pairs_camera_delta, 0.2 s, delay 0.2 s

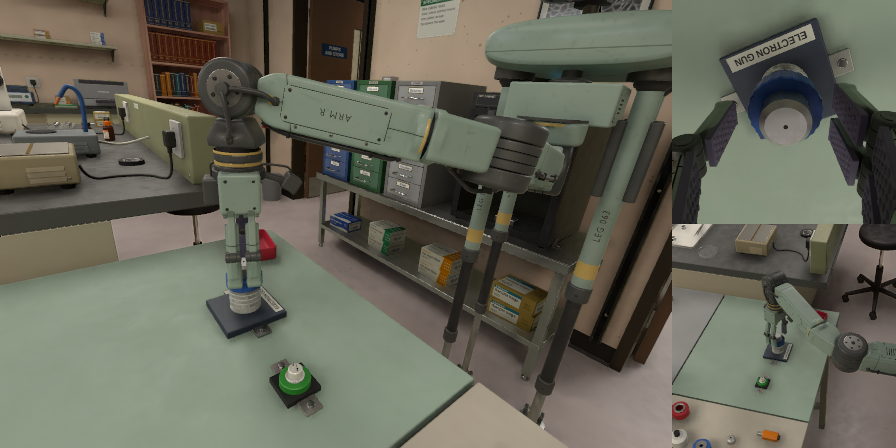R -139 60 501, -5 93 37, 26 37 -89, 67. Camera 333, 6 -93 -36

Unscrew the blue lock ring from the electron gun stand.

position x=+0 y=+10 z=+3 rotation rx=-0.4 ry=+5.5 rz=+2.2 grip=-40
